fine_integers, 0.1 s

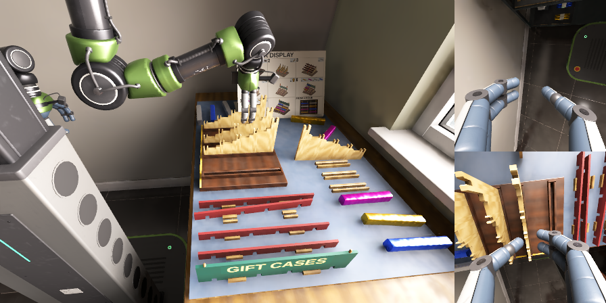R 159 -500 199, -7 -2 -100, -100 4 7, 21, tips 0 -20 146, 12 19 147, -12 19 147. L 303 141 111, 42 -11 -90, -91 -2 -42, 36, tips 0 27 146, 12 -26 147, -12 -26 147. Base. Camera -401 -386 523, 77 -7 -64, -9 -100 1
15946,-49954,19862,21335,-22157,-626,2124,0,-1957,14552,1151,1886,14698,-1151,1868,14685,30267,14131,11117,-20231,20231,-5649,3554,0,2706,14590,1152,-2558,14671,-1152,-2558,14671,0,0,0

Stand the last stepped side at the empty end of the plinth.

15260,-56541,22279,21169,-22269,-385,2167,0,-1984,14549,1152,1829,14689,-1152,1811,14677,30269,14067,11122,-20235,20232,-5638,3602,0,2732,14595,1151,-2592,14679,-1151,-2592,14679,1,-1,0
